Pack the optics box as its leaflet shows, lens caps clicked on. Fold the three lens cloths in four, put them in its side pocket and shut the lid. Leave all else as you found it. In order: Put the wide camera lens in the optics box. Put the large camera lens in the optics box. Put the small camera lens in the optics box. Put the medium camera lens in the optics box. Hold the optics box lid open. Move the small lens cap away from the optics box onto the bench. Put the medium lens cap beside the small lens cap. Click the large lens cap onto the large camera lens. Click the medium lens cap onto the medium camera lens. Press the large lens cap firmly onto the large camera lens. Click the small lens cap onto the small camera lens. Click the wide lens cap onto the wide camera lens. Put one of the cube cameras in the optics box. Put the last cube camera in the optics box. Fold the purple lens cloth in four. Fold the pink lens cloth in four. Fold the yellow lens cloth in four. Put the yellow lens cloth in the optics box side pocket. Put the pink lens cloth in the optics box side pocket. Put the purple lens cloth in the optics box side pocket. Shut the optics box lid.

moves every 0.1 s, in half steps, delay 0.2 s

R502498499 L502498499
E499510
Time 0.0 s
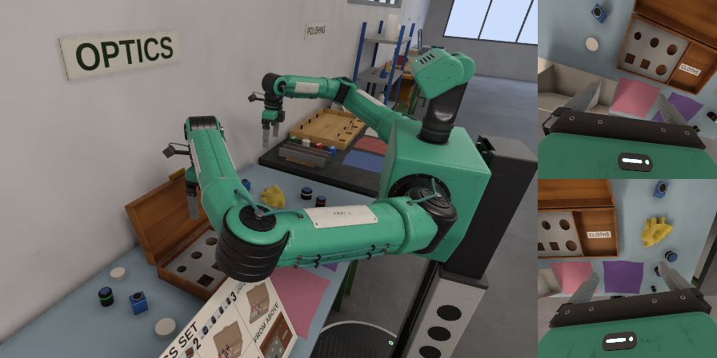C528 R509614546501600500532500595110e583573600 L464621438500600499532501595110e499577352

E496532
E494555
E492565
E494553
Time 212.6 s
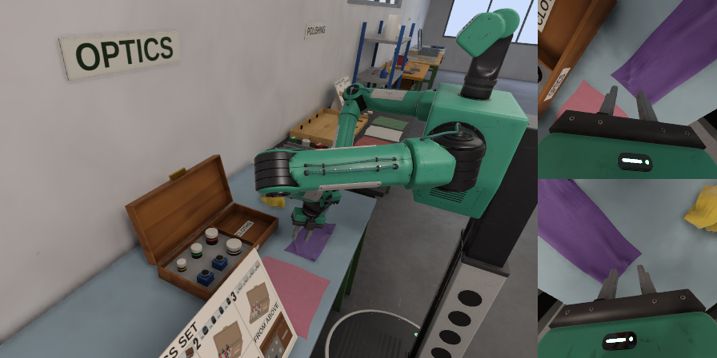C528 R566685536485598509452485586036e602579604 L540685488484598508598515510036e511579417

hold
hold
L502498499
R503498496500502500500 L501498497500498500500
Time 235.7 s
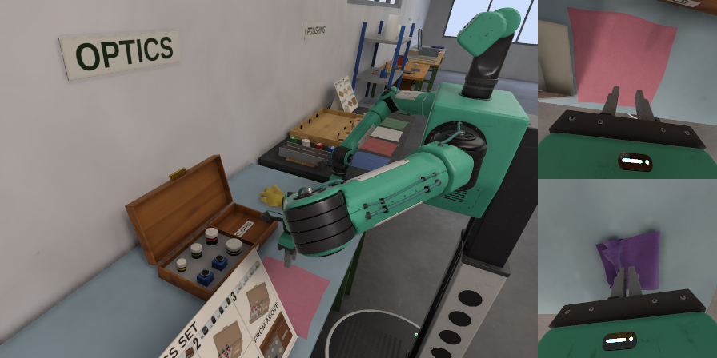C528 R587693571496600491544510589006e648587626 L528675445500600500546500589030e527574363

R499522498
R502510499
hold
hold
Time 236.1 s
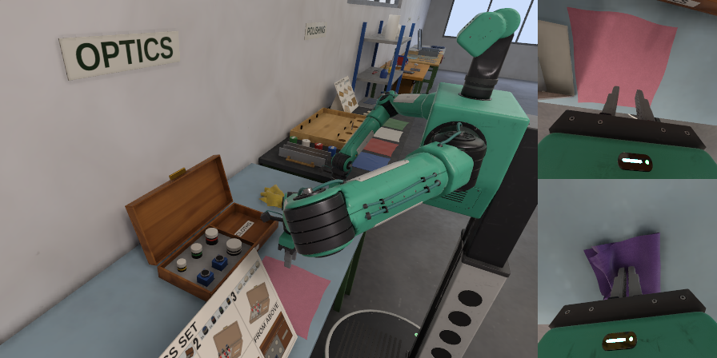C528 R588701571495599491546510588006e647591624 L528675445500600500546500589030e527574363

hold
R500502496500500500509
R498502492500500500517
R498504492502500499500
R498504492504500498509
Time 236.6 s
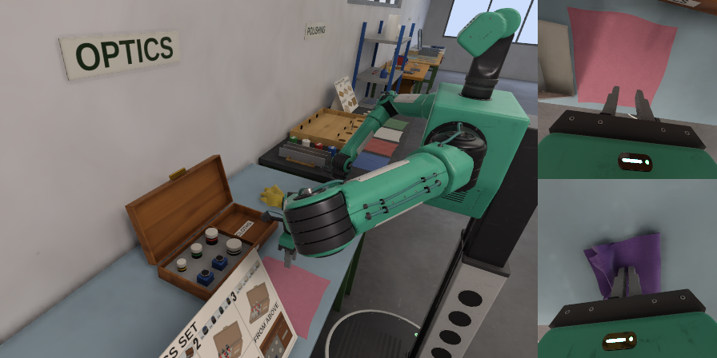C528 R588701571495599491546510588012e647591624 L528675445500600500546500589030e527574363

R497504490504500498500
R498504492504500498508
R499504489504500498500
R499504489502500499508
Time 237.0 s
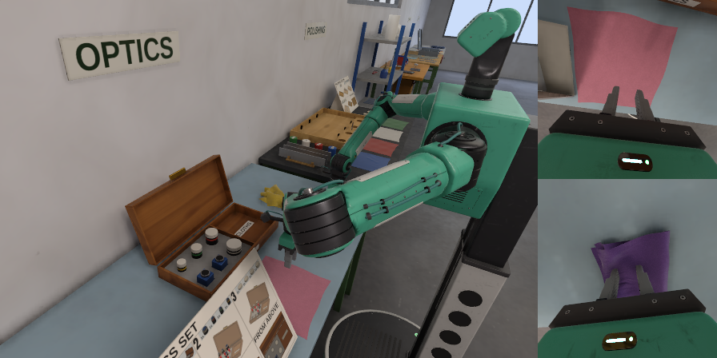C528 R587701569497600494546507588031e644591624 L528675444500600500546500589030e527574363

R499502489502500499500
R498504492502500499508
R497502490
R497502490
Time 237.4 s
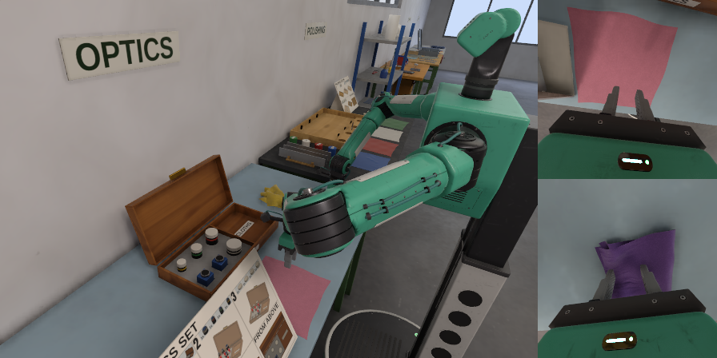C528 R586701567498600497546504589047e641592623 L528675445500600500546500589030e527574363

hold
R501500497
R502490499
R501476497
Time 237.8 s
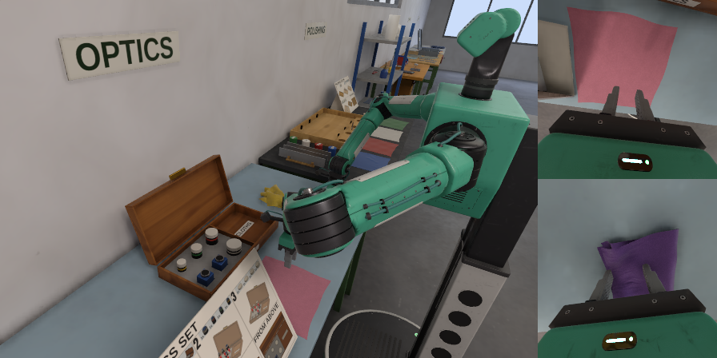C528 R585701566498600497546503589056e639593622 L528675445500600500546500589030e527574363

R498456492
R493442483500498500494
R476432472504486498500
R458428463507472496489
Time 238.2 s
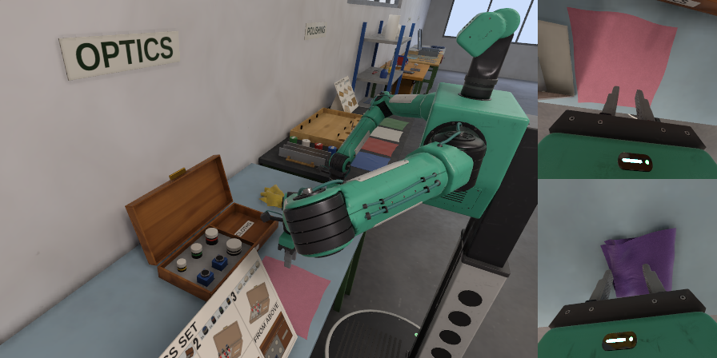C528 R585696565498600497546504589055e640591623 L528675445500600500546500589030e527574363

R447436460505464497500e426462480
R448452462502466499500
R470472477501478502500
R492490493
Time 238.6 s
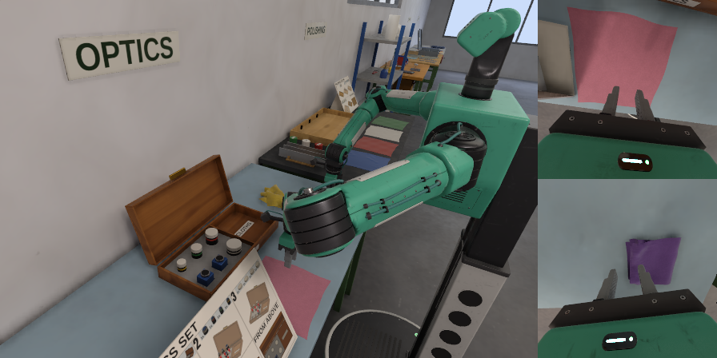C528 R576682558500600500529500596038e630583621 L528675445500600500546500589030e527574363

R504498500500500500500
hold
L501498502498502501507
L503502505500514500500
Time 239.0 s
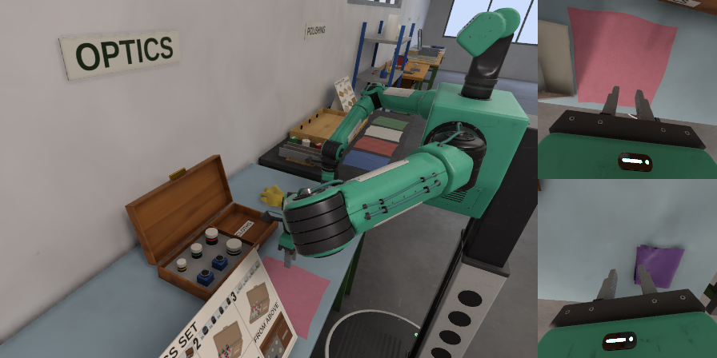C528 R572678555500600500520500598038e625581619 L528675445500600500546500589030e527574363

L506506511500528500510
L507510514500536500500
L509514518500536500512
L510520519500536500500
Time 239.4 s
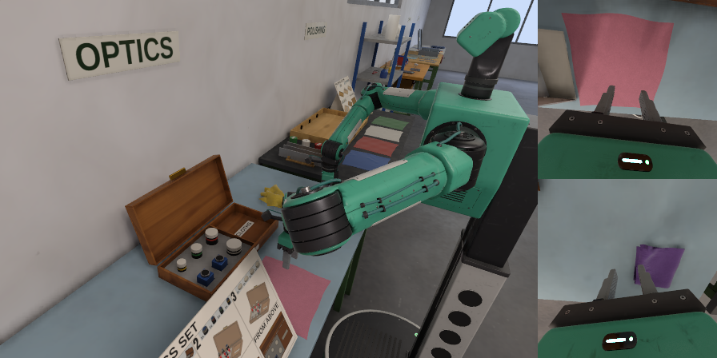C528 R572678555500600500520500598038e625581619 L528675446500600500556500583047e526574365

L508526520501536502513
L509534522501534502500e478508543
L512538523500534500512e477512551
L510538524500536500500
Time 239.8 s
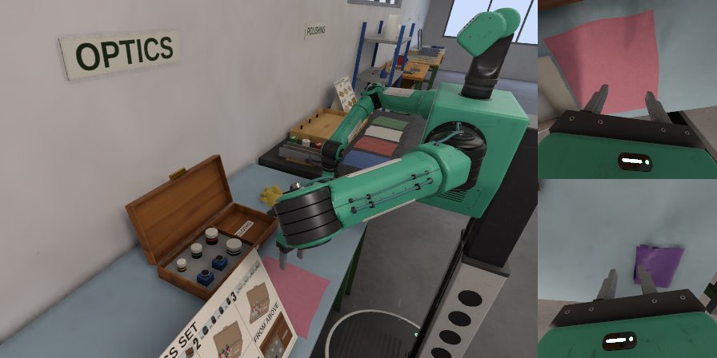C528 R572678555500600500520500598038e625581619 L529680450500600500577500564072e522576371

L511540521500536500510
L510540519500534500500
L509538518501534502507
L508534516501536502500
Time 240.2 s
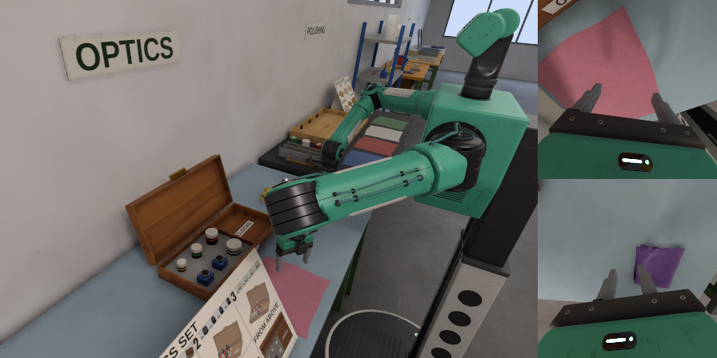C528 R572678555500600500520500598038e625581619 L531689455500600500591500541094e518580381

L507530512500534500500
L504526507500520500500
L503522501
L502518499
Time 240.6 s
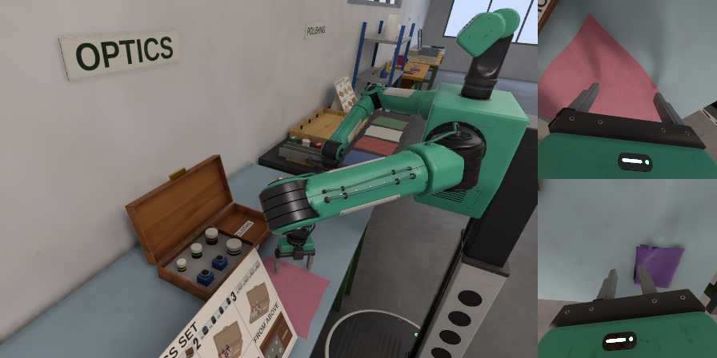C528 R572678555500600500520500598038e625581619 L533697459500600500599500516101e516583389

L502514499
hold
L502504499
hold
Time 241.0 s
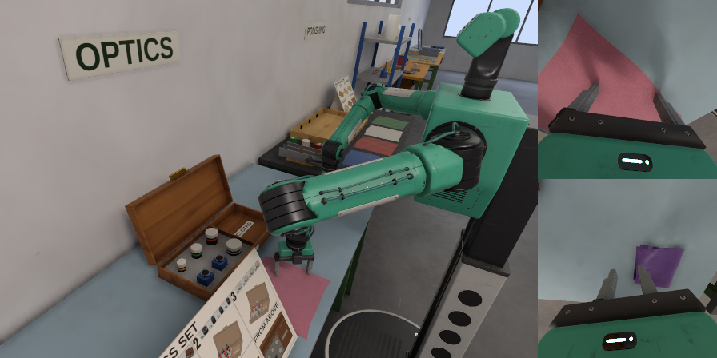C528 R572678555500600500520500598038e625581619 L533702459500600500599500513101e516586391

hold
L507504510
L513502520
L518502526
L520502530
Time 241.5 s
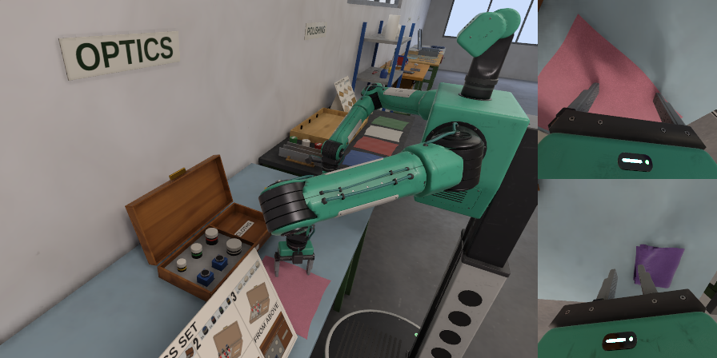C528 R572678555500600500520500598038e625581619 L533702460500600500599500513101e516586391

L523502535
L525502539
L527502542
L528502544
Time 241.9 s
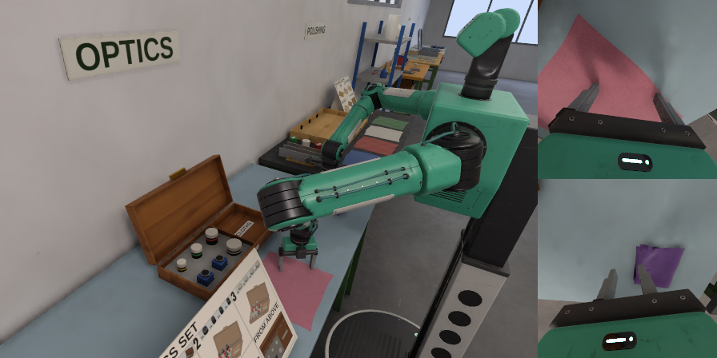C528 R572678555500600500520500598038e625581619 L537702467500600500599500513101e514588398

L529502546
L530502548
L532502551
L532502551e501514558
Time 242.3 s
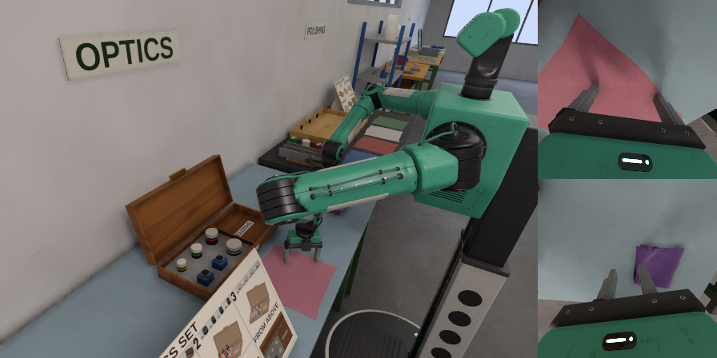C528 R572678555500600500520500598038e625581619 L542702476500600500599500513101e514592407

L533502550e503514557
L533502550e505514556
L532502551e508516557
L531502549
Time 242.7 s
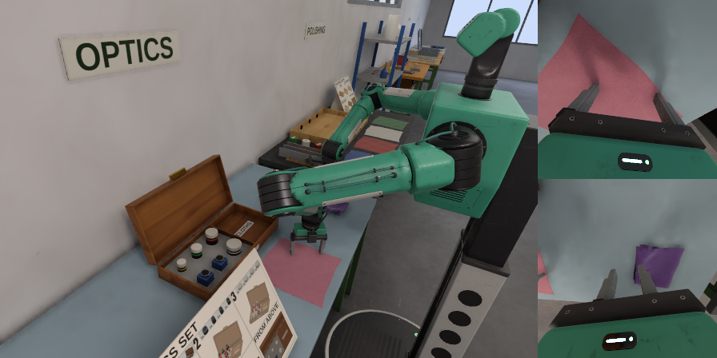C528 R572678555500600500520500598038e625581619 L548702488500600500599500513101e514595419

L529502546
L528502544
L527502542
L525502539
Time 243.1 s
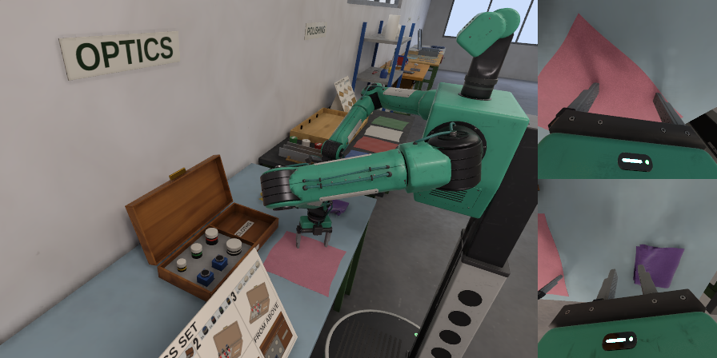C528 R572678555500600500520500598038e625581619 L555702499500600500599500513101e515598430

L522502534
L521502532
L518502529
L514502522
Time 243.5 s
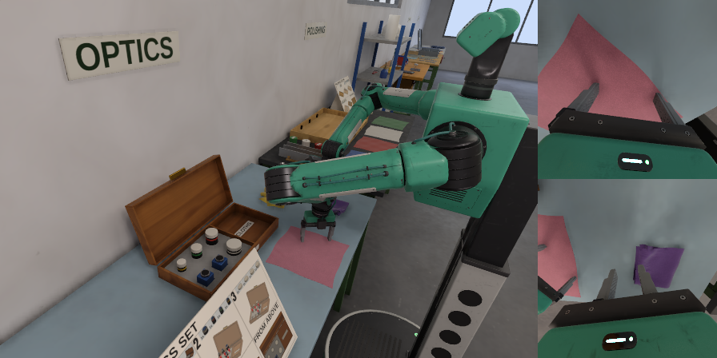C528 R572678555500600500520500598038e625581619 L559702507500600500599500513101e518600439

L511502512
hold
hold
hold
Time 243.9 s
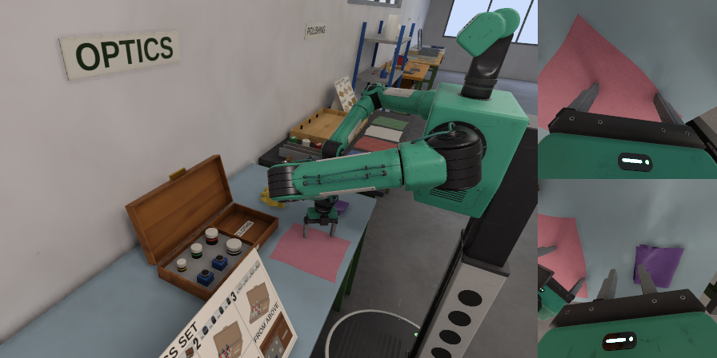C528 R572678555500600500520500598038e625581619 L562702513500600500599500513101e519601444

L500492496
L497482495500500500492
L485474490500500500494
R498498496500498500500 L474470480500500500487
R489500488500488500500 L464472471
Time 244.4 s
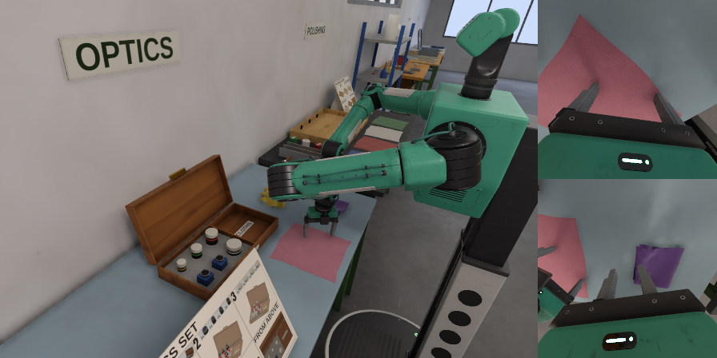C528 R572678555500600500520500598038e625581619 L562700513500600500599500513100e519600444

R479502477500480500497 L457472466500500500483
R471506470500476500500 L450474461
R464508467501474502500 L445474459500500500488
R461512464503474501500 L444478457
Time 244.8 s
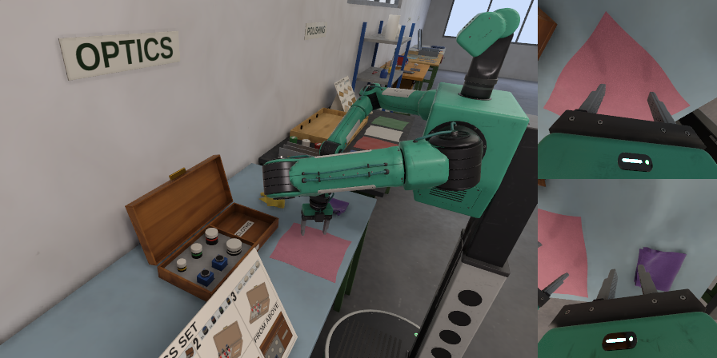C528 R570679553500600500512500599035e622582617 L555694507500600500599500513077e515594436

R456514460502476499500 L441482457500498500489
R454518456500476500500 L440490455
R454520456500474500496 L440496455500500500490
R455522458500474500500 L444502457
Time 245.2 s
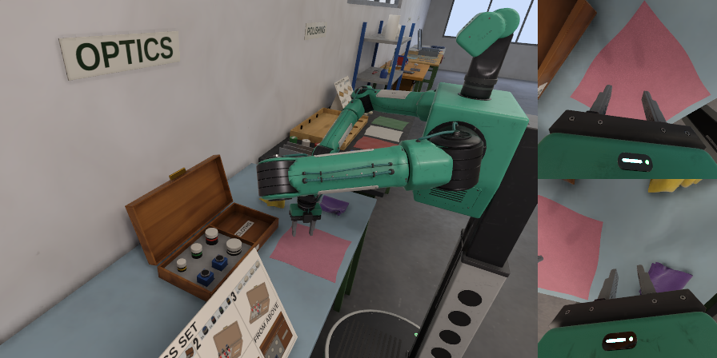C528 R561682545500600500493500600035e611584610 L542689498500600500599500513054e512588423

R456524460499476503496 L445506461500500500491
R461524464499476503500 L449508464
R465520469500476500500 L455508467500500500495
R470518473500474500500 L463508472
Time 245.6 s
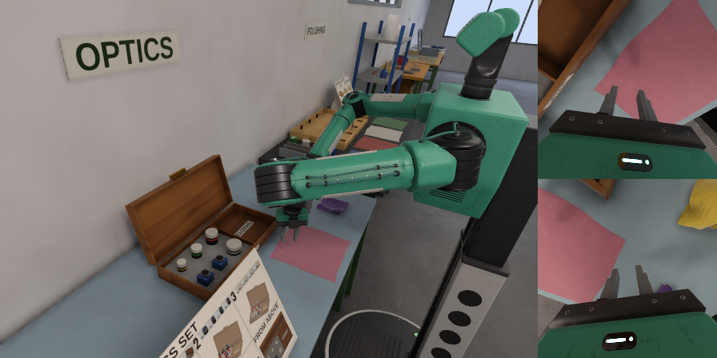C528 R550687536500600500474500596030e601588601 L528690488500600500599500513035e512585412

R476516476501476502500 L470508477
R489508488501486502500 L485504488
R498500496
hold
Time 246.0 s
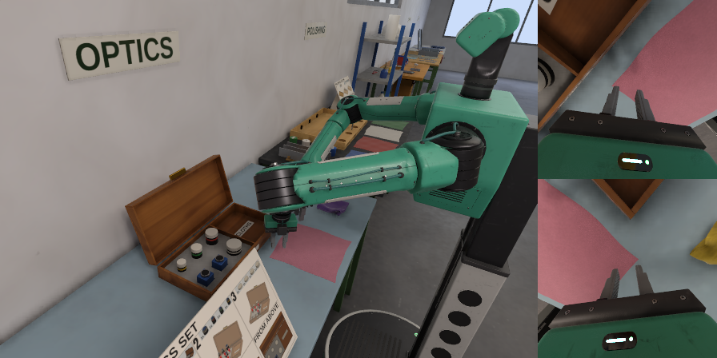C528 R543692530500600500456500590030e594591593 L520692482501600500599499513030e512584406

hold
hold
hold
R504520498 L506520499
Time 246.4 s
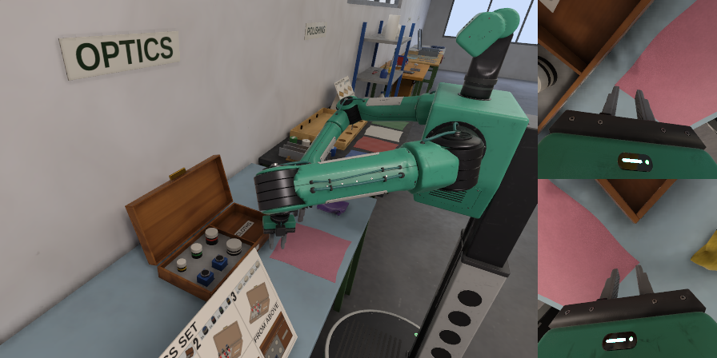C528 R543692529500600500454500589030e594591592 L519692482500600500599500513030e512584405

R505540497 L508538498
R504540498 L506540499
R502528499 L503528501
R502520499 L504520500
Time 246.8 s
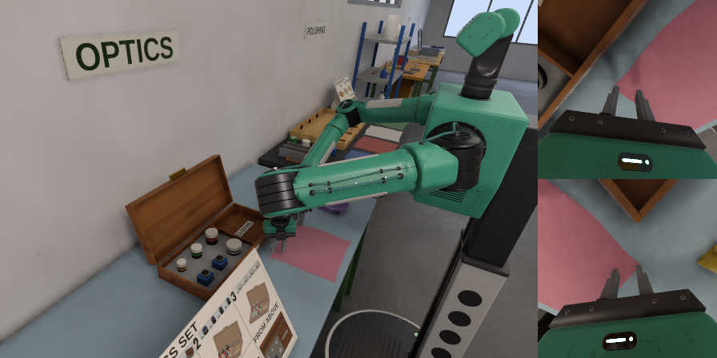C528 R543698529500600500454500589030e593594591 L520698481501600500599499513030e513587406

R503514501 L502512499
R503508501 L502506499
R503502501500500500497
R503502501500500500496
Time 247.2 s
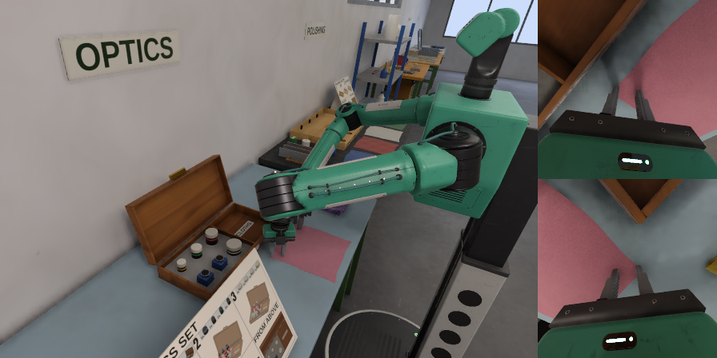C528 R543702529500600500454500589030e593597589 L520702481500600500599500513030e513590408

hold
R503502501500500500503
hold
hold
hold
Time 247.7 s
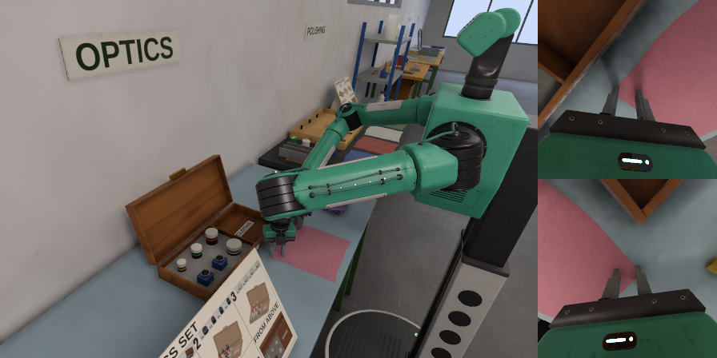C528 R543702528500600500454500589027e593597589 L520702481500600500599500513030e513590408

R504502498500500500492 L506504499500500500491
R505502497500500500490 L509504500500500500490
R506502494500500500494 L511502499500500500495
R506502494500500500490 L511502499500500500490
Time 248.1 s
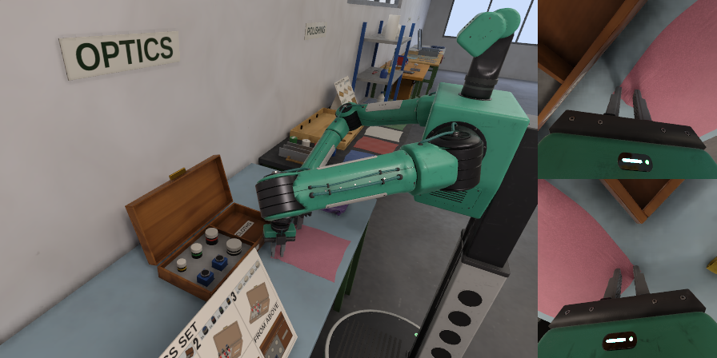C528 R543702528500600500454500589020e593597589 L520702482500600500599500513020e513590408

R508502494 L511504499
R508502494500500500497 L511504499499500498497
R506502494 L511502499
R506502494500500500495 L508504498500500500495
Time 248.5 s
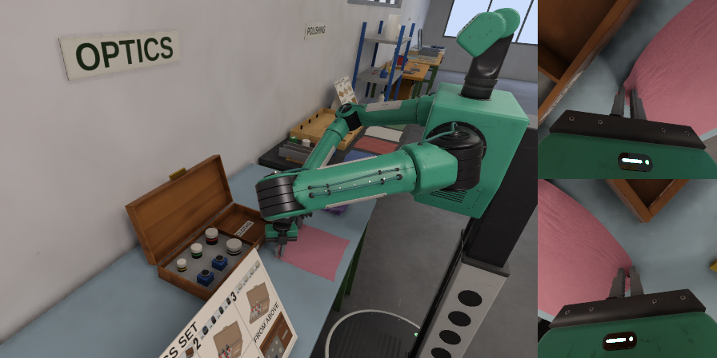C528 R544702527500600500454500589005e593598589 L522702482500600500599500513006e513590408

L508504498
R505502497
L506504499
hold
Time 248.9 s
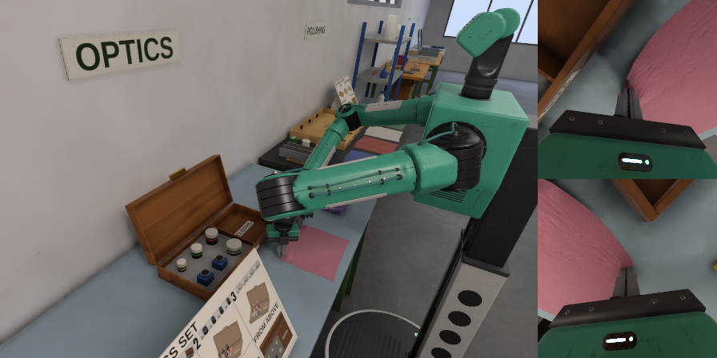C528 R544702526500600500454500589001e593598589 L523702482500600500599500513002e513590408

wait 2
R503488501 L502490499
R503472501 L503474501e496482505
R501460502 L501460502
R501454502 L499452503
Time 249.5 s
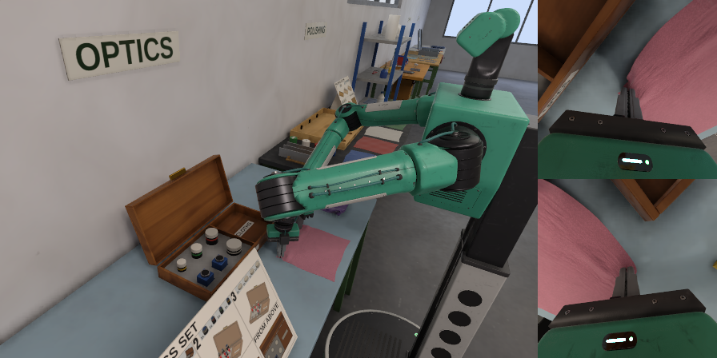C528 R544701526500600500454500589001e593597589 L523701482500600500599500513002e513590408

R499448503 L497448504
R499444503 L497442504
R499438503500502500500 L498438505
R500434504 L497434506
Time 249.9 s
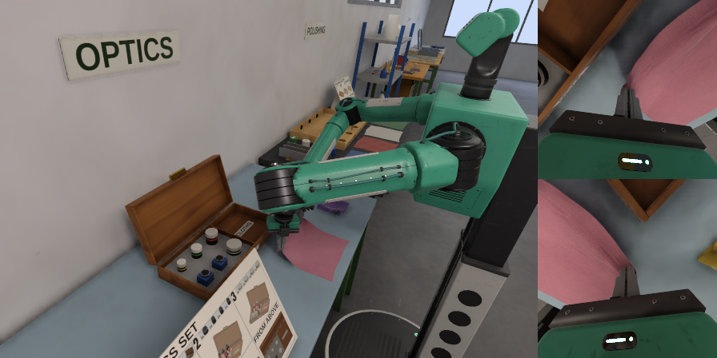C528 R544691526500600500454500589001e593591592 L522691482500600500599500513002e512584406

R500430504e499454512 L497430506500498500500
R500428504 L497428504
R499428503 L497428504
R499430503 L498428505
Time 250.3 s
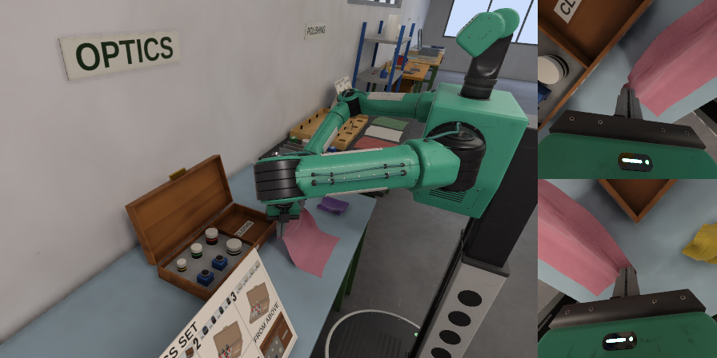C528 R543677527499600500455500589001e594582595 L521677484500600501599500514002e511576403

R499432503 L497432506
R500432504 L497434506
R499436503 L497436504e502466499
R499442503500502500500 L497440504e502466499
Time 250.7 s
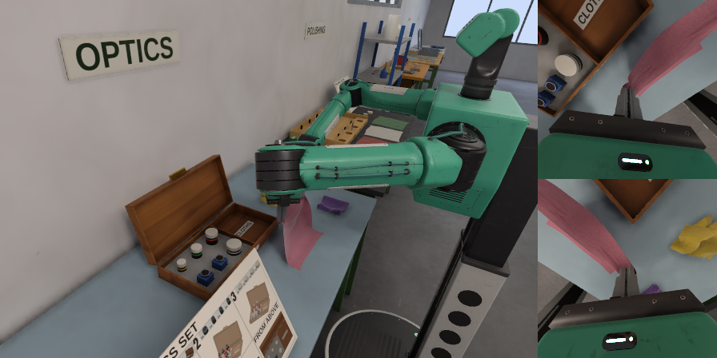C528 R542662528500600500455500589001e595573597 L520662485500600501599500514002e512568400

R499446503 L497446504e502472499
R502454504 L499454503
R501462502 L501462502
R501470502 L499470503
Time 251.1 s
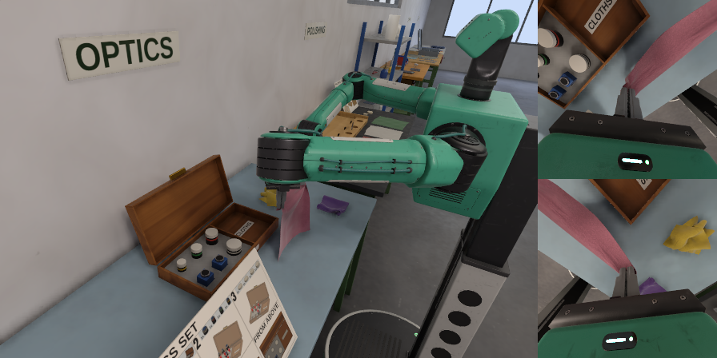C528 R542648529499600500456500590001e596566599 L519649486500600500599500514002e512561399

R501482502 L501482502
hold
L503498501500498500500
hold
